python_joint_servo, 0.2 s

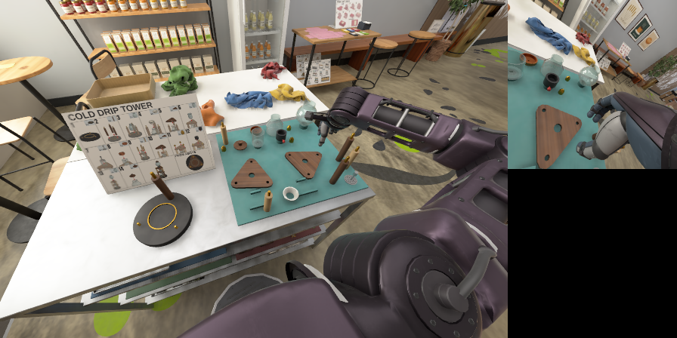R joints 106 94 -105 121 54 -80 75, 400 -443 1011, 0 0 -100, 70 -71 0, 40, tips 12 13 104, 20 65 105, 6 66 105, -8 34 56, -18 32 50. Torso joints 680. Base. Head -28 52. Camera 117 -39 1395, 55 -29 -78, -46 -89 0
arm.servo_j([1.852, 1.645, -1.840, 2.108, 0.938, -1.400, 1.311])
arm.gripper.move(0.040)
arm.move_thumb(0.012, 0.013, 0.104)
arm.move_index(0.020, 0.065, 0.105)
arm.move_middle(0.006, 0.066, 0.105)
arm.move_ring(-0.008, 0.034, 0.056)
arm.move_little(-0.018, 0.032, 0.050)
torso.move(0.680)
base.move(0.000, 0.000, 0.000)
head.move(-0.481, 0.900)

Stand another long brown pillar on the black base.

arm.servo_j([1.736, 1.794, -1.711, 2.176, 0.930, -1.417, 1.294])
arm.move_thumb(0.012, 0.012, 0.104)
arm.move_middle(0.005, 0.066, 0.105)
arm.move_ring(-0.008, 0.034, 0.055)
arm.move_little(-0.018, 0.032, 0.049)
